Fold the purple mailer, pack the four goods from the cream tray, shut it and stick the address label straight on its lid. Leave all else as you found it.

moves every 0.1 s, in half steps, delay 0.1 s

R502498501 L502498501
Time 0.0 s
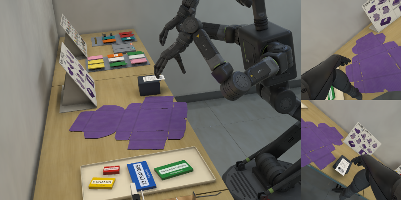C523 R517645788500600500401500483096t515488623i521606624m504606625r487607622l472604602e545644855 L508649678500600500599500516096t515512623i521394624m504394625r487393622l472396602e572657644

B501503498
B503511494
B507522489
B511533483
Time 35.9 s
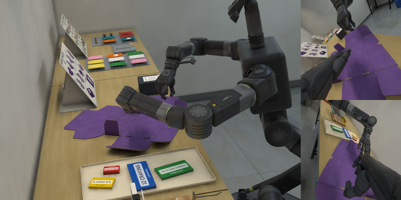C523 R501688696494599488451486414030t516516607i516578607m506543574r490541566l479539559e548656792 L469698646499600509491509401028t556396574i526360601m504347602r482355598l460377585e529661577

R479568483 L491568467i500501500
R485582489 L497564479i500497496
R492580494 L500552491
R497564496e503526495 L501540498e501512503
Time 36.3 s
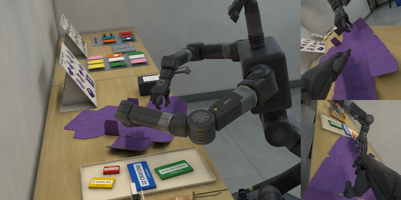C523 R496702693494599488451486414030t516516607i516578607m506543574r490541566l479539559e547664789 L468710640499600509492509401027t556396574i526361602m504347602r482355598l460377585e531667576

R502542501e502514496 L502530501e500506504
R502530501 L502524501i500501500
R505520509500498500500 L511516505500496500500i501497496
R506508520500492500500 L522506515500492500500m500500501
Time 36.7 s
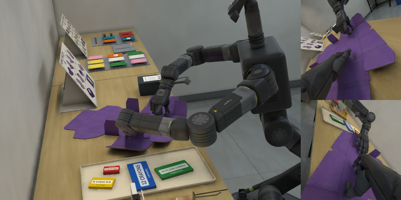C523 R496711693494599487451486414030t516516607i516578607m506543574r490541566l479539559e547666789 L467716640499600510492510401028t556396574i526360601m504347602r482355598l460377585e531668576

R507506532500488500500 L530504521498488499500m500501501
R509504537500488500500 L534502525497488501500i501497496m500501501
R508504539500488500500t499497500 L534502525497488501500i501498496
R511504538500486500500t499496500 L536502526498488499500i501498495m501501502
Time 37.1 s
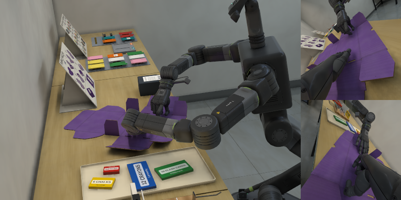C523 R497711698494599487457486411027t517519607i516578607m506543574r490541566l479539559e551666793 L473717644498599510500510401029t556396574i526358599m503346601r482355598l460377585e535669572

R509504537500486500500t499495500 L536500526498488499500
R509504537500486500500 L536500526498488499500i501499497m502502503
R509504537500488500500t499494500 L534500525497488501500i500499500m502502502
R509504537498488499500 L533500524498488499500i500502503m502501501
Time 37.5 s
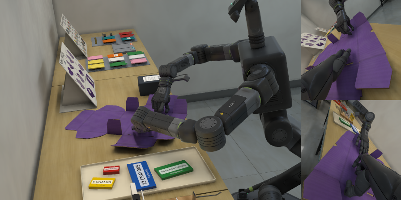C523 R498711704495599487466486407027t516518607i516578607m506543574r490541566l479539559e554666796 L479717649497599510509510401031t556396574i527356595m503345600r482355598l460377585e538669569

R507504532498490499500 L527498522498490499500i500501502m502502502
R506504520t500494500 L515498511m502504505
Li500500501
Li500500501m501505506
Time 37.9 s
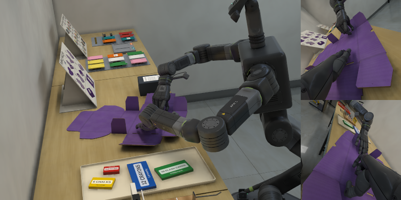C523 R499711709496599486471486405028t515517607i516578607m506543574r490541566l479539559e556666798 L483717652497600509515510402031t556396574i527356596m505344599r482355598l460377585e539668568

Rt501494500 Lm501504505
L502500501i500500499m500504505
L502508501m500505505
R504506506501498498500 L504516502i500502502m500504504
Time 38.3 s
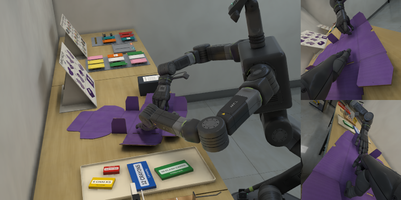C523 R499711709496599486471486405029t515517607i516578607m506543574r490541566l479539559e556666798 L483717652497599510515510402030t556396574i527357598m505345600r482355598l460377585e539669568

R504506515501494498500 L512516508497496501500i500499499m500505505
R503506526500490500500t502494499 L524512516496490500500m500507507
R504506533500488500500 L530510521495488497500i500500499e503490495
R504506533500488500500t501493499 L530508521495488497500i500502502m500507508r500501500
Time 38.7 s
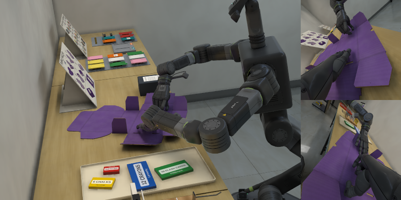C523 R499711711496599487475486404028t516517607i516578607m506543574r490541566l479539559e557667798 L485718654495599511519512403032t556396574i527355596m504344598r482354597l460377585e540669567

R502506523498492499500 L521508512i500503502m500509510r500500499
Li500501499m500509510r500501500
Rt500492499 Li501500498m501507508
Li501500498m501508509r500500501
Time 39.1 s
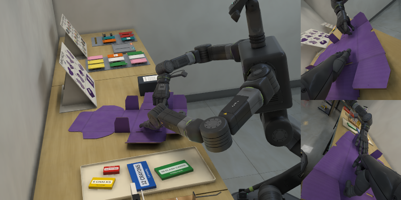C523 R499711714497599486480486403028t517518607i516578607m506543574r490541566l479539559e558667799 L488718656495599512523513404031t556396574i526356597m504345599r482355597l460377585e541668566

Rt499491498 Li502500497
L499494497492504498500i502499496
L490470493492510498500i502501498m501509511
Rt499491498 L485450490492514498500m501510511
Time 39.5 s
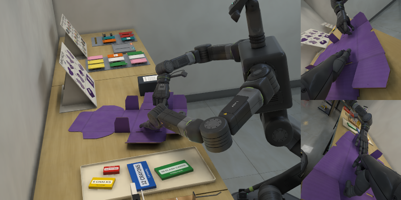C523 R499711714497599486479486403029t516516607i516578607m506543574r490541566l479539559e558667799 L488716656495599510521511403029t556396574i528356594m505348604r482355597l460377585e540667566

L488444488496516498500i499499501
L500448478498514499500m500499498
R503508504 L514458456498510499500i499500502m500494494
Rt500495497 L528462431i500502503m500493492
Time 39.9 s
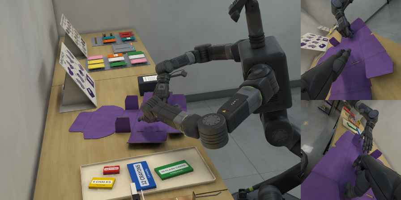C523 R499711714497599486479486403031t515514607i516578607m506543574r490541566l479539559e558667799 L486708652497600509512510401027t556396574i527355595m505353609r482355597l460377585e541664565

L541468409500504500500
R503510504t500496497 L548476399500504500500i500501501
Rt501497497 L550482400500506500500
L553494403
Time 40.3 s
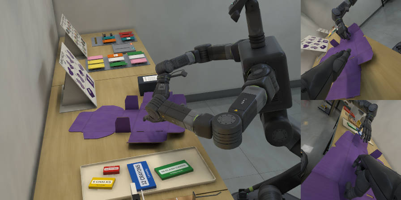C523 R499711714497599487479486403031t515514607i516578607m506543574r490541566l479539559e558667799 L494702634496600509509510401029t556396574i527357597m505347602r482355597l460377585e555659554

Rt501497497 L558506410501504498500
Rt501497497 L560520420501506498500
L557528432501506498500
R503510499 L543534452501504498500
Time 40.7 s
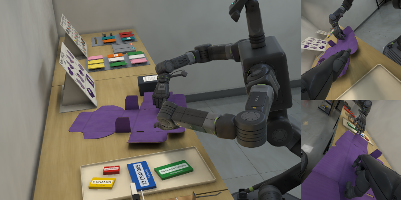C523 R499711714497599487479486403030t516515607i516578607m506543574r490541566l479539559e558667799 L506704616497599510506510401029t556396574i527357597m505347602r482355597l460377585e572653546

Rt501497497 L525536476
L511538496
L505542504
L502534514
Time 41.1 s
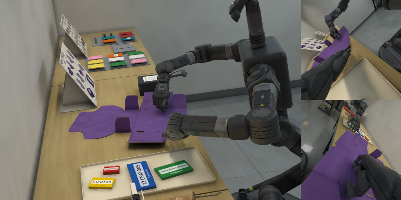C523 R499711715497599487479486403030t516516607i516578607m506543574r490541566l479539559e558667799 L510713612498599511505511401029t556396574i527357597m505347602r482355597l460377585e575653546

L503516526
L504494533
L504474533
L504458533
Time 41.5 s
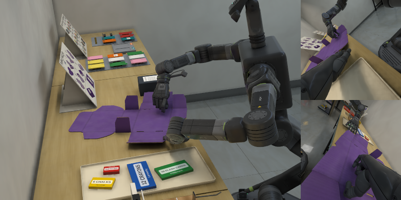C523 R499711715497599487479487403030t516516607i516578607m506543574r490541566l479539559e558667799 L511714617498599511505511401029t556396574i527357597m505347602r482355597l460377585e573654546

L506450538
L506450547
L507458559m500499500e475498506
Rt501497498 L508474566e466502510
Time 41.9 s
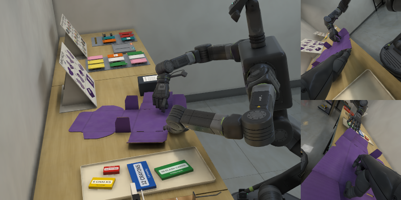C523 R499711715497599487479487403030t516516607i516578607m506543574r490541566l479539559e558667799 L512704626498599510505510401029t556396574i527357597m505348603r482355597l460377585e569654547

L509490569m500499500e463512513
L510512567m500499498
L509530560m500501501
L508542548m500500499
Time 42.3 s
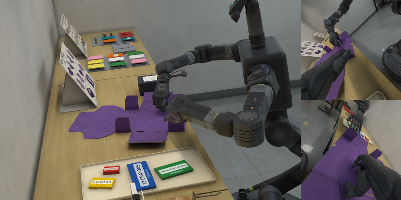C523 R499711715497599487479487403030t516516607i516578607m506543574r490541566l479539559e558667799 L514706639498599510505510401029t556396574i527357597m504348604r482355597l460377585e562658550

L506544534m500498497
L504536520
L501524507m500497496
L500514504m500497496
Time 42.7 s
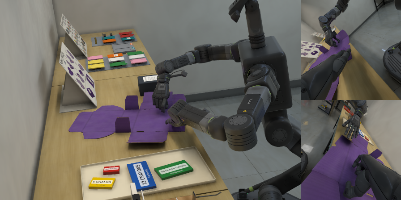C523 R499711715497599487479487403030t516516607i516578607m506543574r490541566l479539559e558667799 L515713644498599511505511401029t556396574i527357597m504348604r482355597l460377585e559661552

Lm500497495
Lm500498495
hold
Lm500501499
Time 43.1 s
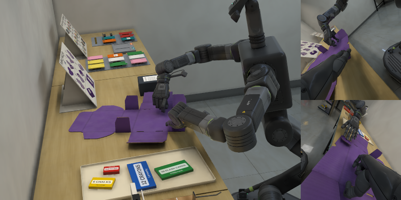C523 R499711715497599487479487403030t516516607i516578607m506543574r490541566l479539559e558667799 L515714645498599511505511401030t556396574i527357597m504346601r482355597l460377585e558662553

Lm500498496
Lm500500499
Lm501500500
Lm500501502
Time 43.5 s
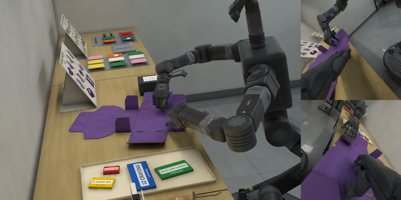C523 R499711715497599487479487403030t516516607i516578607m506543574r490541566l479539559e558667799 L515714644498599511505511401030t556396574i527357597m504345598r482355597l460377585e558662552

hold
Lm500501502
Lm500501502
Lm500502503
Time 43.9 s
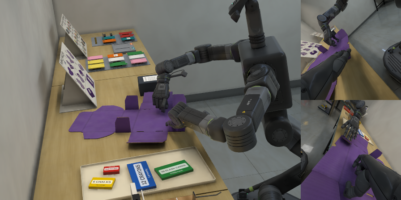C523 R499711715497599487479487403030t516516607i516578607m506543574r490541566l479539559e558667799 L515714645498599511505511401030t556396574i527357597m504345599r482355597l460377585e558662552

hold
hold
R504490497 L502508505m500500501
R503468499498500499500e498482504 L505516509497498501500
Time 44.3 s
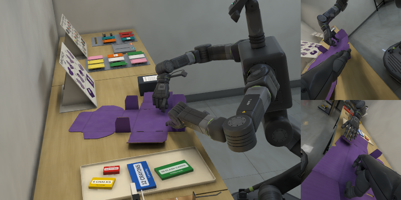C523 R499711715497599487479487403030t516516607i516578607m506543574r490541566l479539559e558667799 L515714645498599511505511401030t556396574i527357597m504346600r482355597l460377585e558662553

R501430512498508499500t500498499e507462514 L508520511m501502503
R508406530500516500500t499500500 L509518509497498501500
R524416556500520500500 L508514506
R543444573500518500500t500501500 Lm501505506
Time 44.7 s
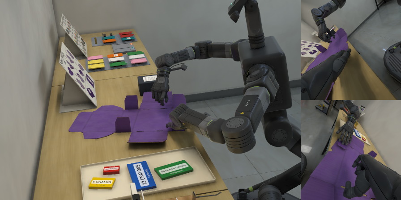C523 R501696719496599487471486405030t516515607i516578607m506543574r490541566l479539559e562659803 L515717646497599511506512401032t556396574i527356596m504343597r482355597l460377585e558663553

R556476578498516499500 Lr500500499
R563496568498514499500 Lm501506508
R554530546500512500500 Li500502502m501507508r500501500
R536554522500510500500 Lm501508509r500500501
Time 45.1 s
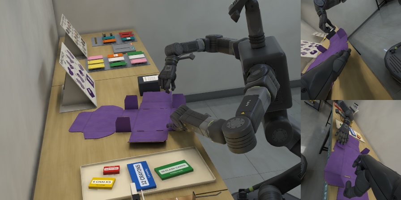C523 R512695733494599487461486409029t516516607i516578607m506543574r490541566l479539559e579657813 L516717647496599512506512401032t556396574i526356596m504343598r482355597l460377585e558663553

R518546491501506498500 Lm502509510
R504518469500504500500
R496494454500506500500e468496489 Li501502502m502510510
R491486449500512500500 Li501502503m502510511
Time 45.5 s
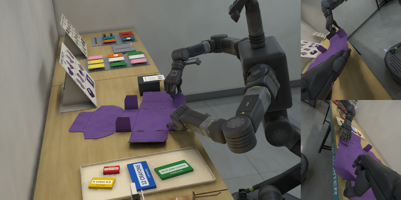C523 R514701730494599487458486410029t516516607i516578607m506543574r490541566l479539559e579658812 L516717647496599512506512401031t556396574i526356596m504344598r482355597l460377585e558663553

R488482446500522500500 L504508497492500498500m502510511
R487484443500528500500
R486496440500532500500 Lm502511511
R486510440500534500500 Li500501501m502511512
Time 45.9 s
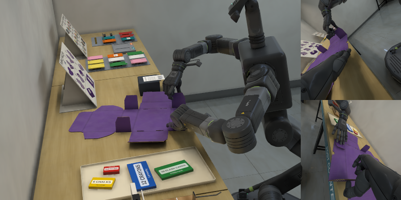C523 R511698719493599488445486418029t516516607i516578607m506543574r490541566l479539559e570658808 L516717647496599512507513401031t556396574i527357597m504344599r482355598l460377585e558663553

R486526445500536500500 Lm502512512
R488540455500536500500t499500499 Lm502511512
R491546467499532502500 Lm502512513
R495546478499526502500
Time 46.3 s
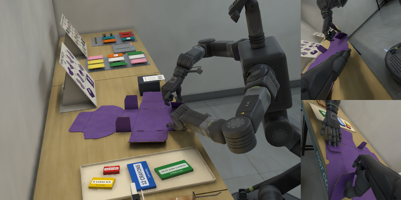C523 R508705708490599491425487435029t516516607i516578607m506543574r490541566l479539559e561664802 L515717647496599512507513401031t556396574i527357597m504344599r482355598l460377585e558663553

R498530490499516502500 Lm502514514
Lm502514514
Rt501499500 Lm502515515
hold
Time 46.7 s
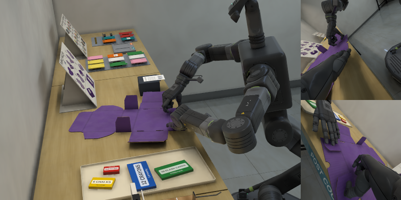C523 R508709707489599491421486440029t515516607i516578607m506543574r490541566l479539559e560668800 L515717647496599513507513401030t556396574i527357597m504345600r482355598l460377585e558663553

Lm502515515
hold
R502496501500498500500t501502500i501497500 L504508497m502516515
R501480507500492500500t501505499i501495500 L506494501493500497500m502516516
R502464514500484500500 L509476504495498497500m502517516
R501454521500480500500t500505500i500495500 L506454496i500500499
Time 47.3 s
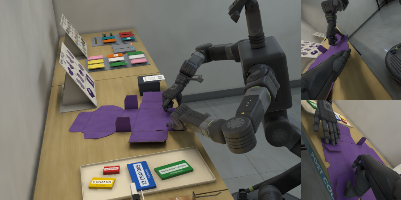C523 R508707707490599491423486437025t516519606i517574607m506543574r490541566l479539559e561665802 L516715648497599513507513401028t556396574i527357598m504349604r482355598l460377585e558663553

R505456522500478500500i500495500 L503440484i500499499m502510508
R507458523500478500500i500495500e522464519 L499432471m500504503
R509460524500478500500i501495500e522466519 L497432461m499494495
R508456526500478500500t501503500i501495500e521468517 L491430458m498487489
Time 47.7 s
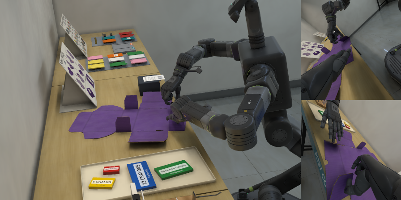C523 R509699712491599490433486427018t516523607i517568608m506543574r490541566l479539559e565658805 L516704644497599511508511401022t556396574i527356597m506361616r482355598l460377585e561657551

R509454528500478500500t501504500i501495500 L483432465m499487488
R510456525499480502500t501504500i500495500 L469448494498502499500m499492492
R514468522502480501500t500504500i500495500 L457470526498504499500m500497496
R520480518504480502500t500503500i500495500 L446484558498506499500e416512546
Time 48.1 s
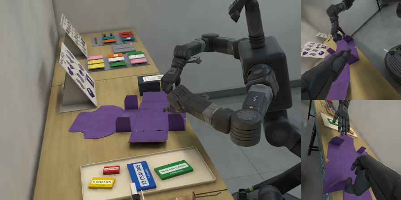C523 R511691717492599488445486418011t517527607i518562608m506543574r490541566l479539559e569654808 L512693639497599510507511401029t556396574i527356597m505348603r482355598l460377585e558656552

R528488520505480504500t500504500i500495500 L438488579497506501500
R538494518506480507500t501504500i501495500 L440490593497506501500
R543496516506480505500t501504500i501495500 L447494597499506502500
R545494513506480505500t500504500i500495500 L456496592499506502500
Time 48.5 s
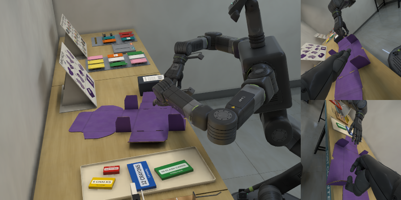C523 R516689720490599491457487410004t517531607i519557608m506543574r490541566l479539559e574653811 L499691655498600509503509400030t556396574i527356597m505347602r482355598l460377585e538659566

R541496511506480505500t500504500i501495500 L466500586500506500500
R539500507506480507500t500504500 L471504584e442502570
R533504505505482509500t500504499 L473508585501504503500e449500571
R530510501505482509500t500504500i500499500 L473512585501504503500
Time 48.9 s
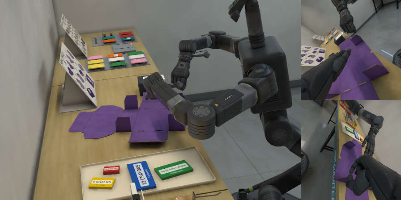C523 R524689723486599493472489405000t518537607i520551608m506543574r490541566l479539559e579653813 L491692675499600509499509400030t556396574i527356597m505347602r482355598l460377585e526660580

R529516499505482509500t500504500 L477514586501506503500
R526522497505484509500t500504500 L482518580502506501500
R521522497503486508500t500500499i500499499 L486516571
R513516495501490507500t500502498i500497498m500500499r500500498l500500499 L489512550502502501500
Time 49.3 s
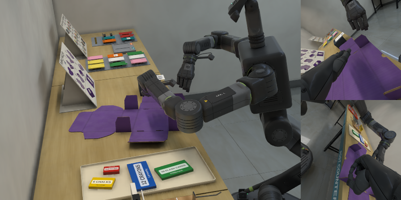C523 R529693723480598494483491402000t518539607i519552609m506543574r490541566l479539559e582654814 L487695691499600509495509401030t556396574i527356597m505347602r482355598l460377585e519662595

R509510495501494503500m500500497r500500497l500500498 L494506531
R506504496501496503500l500500497 L498502513
R504500497m500500497r500500497
Rm500500497r500500497l500501498
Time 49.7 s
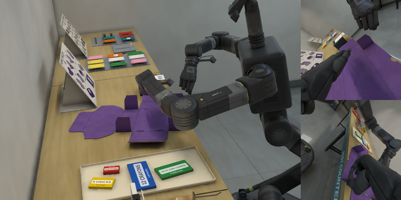C523 R530694722478597494487491401000t517539606i519551608m506543571r490540564l479539557e583655814 L486696695499600509495509401030t556396574i527356597m505347602r482355598l460377585e518662599

hold
Rr499501499
hold
Rr500501499
L502498496
hold
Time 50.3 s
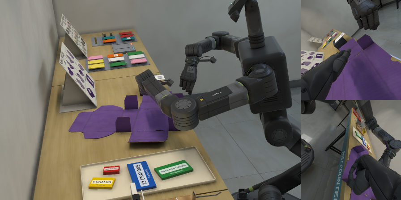C523 R530694722478597494487491401000t517539606i519551608m506543569r490542561l478540555e583655814 L486696695498600509495509401030t556396574i527356597m505347602r482355598l460377585e518662599

hold
hold
R500506500 L503536499e502512501
R498516499 L503572499
R498520499 L503588499
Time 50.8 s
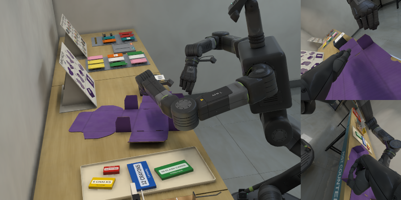C523 R530696723478597494487491401000t517539606i519551608m506543569r490542560l478540555e583655814 L486703695499600509495509401030t556396574i527356597m505347602r482355598l460377585e518665599

R499518497 L503572499
R499516497i500499499 L503558499
R496516498 L503552499
R496514498 L501542498
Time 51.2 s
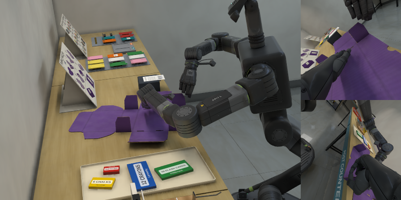C523 R529700722478597494487491401000t517539606i519551608m506543569r490542560l478540555e583657814 L486716695499600509494509401030t556396574i527356597m505347602r482355598l460377585e520672599

R496514498 L501532498
L502524496i499500500m499502502r500502502
L504520497494500499500i500502502m499504505
Lm499505507r500502502
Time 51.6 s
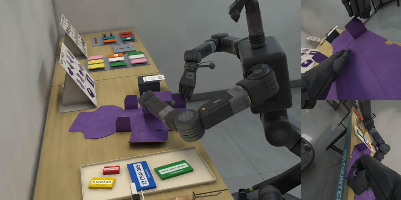C523 R528702722478597494487491401000t517539606i519551608m506543569r490542560l478540555e582657813 L486719695498599513494513401033t556396574i527354594m505342596r482353595l460377585e521675599

Li500504504m499506508r500503503
Lm499507509
Lm499506508
Lm499507508r500504504
R501498503 Lm499509510
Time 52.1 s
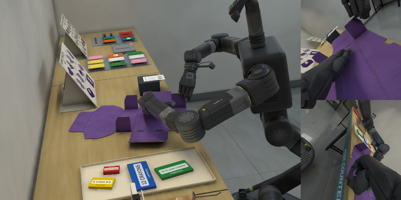C523 R528702722478597494487491401000t517539606i519551608m506543569r490542560l478540555e582657813 L486719696498599514494514401033t556396574i527355594m505343597r482354595l460377585e522675598

Li499504505m499510511
R500498500 Lm499508510
Li499504506m499508510r500502503
L502514496i500505506m499509511
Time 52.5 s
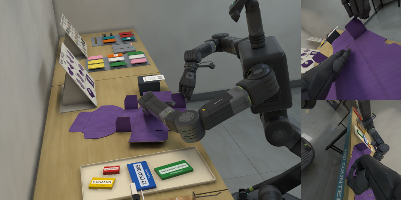C523 R528702722478597494487491401000t517539606i519551608m506543569r490542560l478540555e583657814 L486719696498599514494514401032t556396574i527355595m504343598r482354596l460377585e522675598

Li500506507m499510511r501503504
R493498501 Li500504505r501504505
R477498502 Li500505506m499510511
R462486502499502497500e475494492 Li500504505m499511512
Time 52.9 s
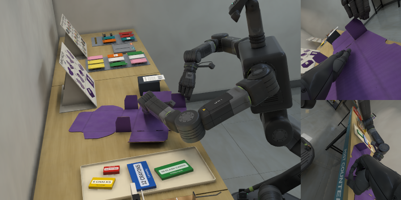C523 R527701723478597494487491401000t517539606i519551608m506543569r490542560l478540555e582658813 L486719696498599515494514401031t556396574i527356596m504344599r482355598l460377585e521675598

R453468502501504494500 Li500505505m499512513
R445456503500506491500
R434456504499506493500t499504497i501496497r500500501
R427468505499506493500t500512493i503489492m500500499r499500500
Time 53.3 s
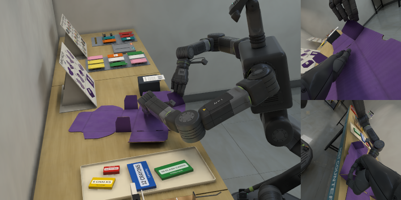C523 R517695723483598494483491402000t520540605i519551607m506543569r490542560l478540555e574656810 L486718696497599515495515401030t556396574i526357597m503345600r482356598l460377585e521675598

R422480505499506493500t501518488i504483487m500501498r500500499l501500498 Lr501502502
R421494507498506490500t501519488i504482486m500500497r500500497l501501498 Lm501512512
R421508507498506490500m500500497e453502473
R430518507499506493500i504483487m500500497r500501497l500501498 Lr501502501
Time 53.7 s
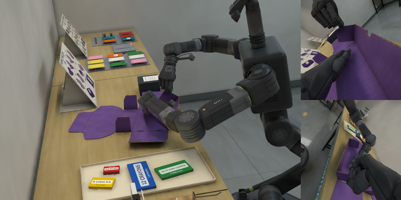C523 R502692724489599493479491403000t520541605i520550607m506544566r490542558l479541553e564656805 L486718696497599515495515401030t556396574i526357597m503345600r482356598l460377585e521675598

R446522505500504496500 Lm502513513
R465520503t501518488m500501498l500501498 Lm502514513
R479516503501502498500r499501499 Lr500501502
R488510501m500501499l500500499 L505518494i500504504m501515514r500500501
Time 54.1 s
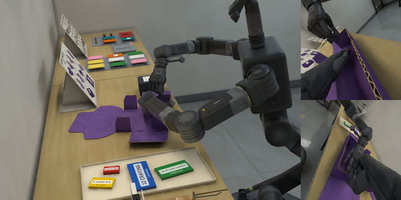C523 R494695725491599493477491403000t520541605i519550607m506545563r490543556l478542551e559657802 L486718696498599515495515401030t556396574i527357597m504345600r483356598l460377585e521675598

Lr500501502
hold
R502504501 Lr500501501
Rt500514491i503486490m500501498r500501498l500501498 Lm502515515
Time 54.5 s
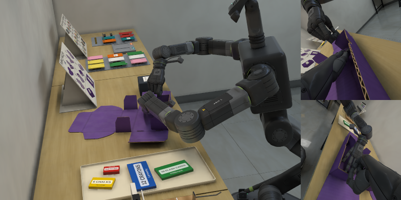C523 R493695725491599493476491403000t520541605i519551607m507545563r489543556l478542551e559657802 L486718696498599515495515401030t556396574i527357597m504346600r483356598l460377585e521675598

Rt499509494i502490493m500501497 Lm502516515
R507500499t499504497i501495496r500501498
R535488497501498503500t498499500i500500499m500501498r500501498l500501499
R557472496502496505500t498498500i500501500m500499502r500500501l501499501 Li500503503m502516516
